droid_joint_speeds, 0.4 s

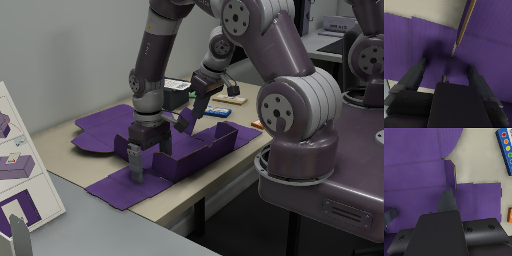R joints -12 17 38 96 -24 10 35, 492 -111 79, 35 0 -94, 1 -100 0, 0. L joints -10 36 25 93 0 27 9, 455 121 17, 0 0 -100, 0 -100 0, 91. Torso joints 649. Base. Camera -216 809 543, 57 -72 -40, -79 -62 -1

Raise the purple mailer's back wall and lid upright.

[0.00, -0.01, 0.01, 0.00, -0.01, -0.01, 0.01, 1.00, 0.01, -0.04, -0.01, 0.02, 0.00, 0.03, -0.02, 0.42, 0.002, 0.000, 0.000, 0.000]
